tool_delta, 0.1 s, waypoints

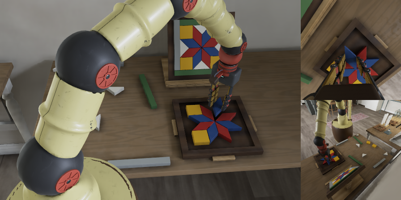R 267 796 806, -1 100 0, 76 1 -65, 38. Base. Camera 870, 0 70 72, 100 0 0

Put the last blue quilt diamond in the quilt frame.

R501502500499500500494 B500500500
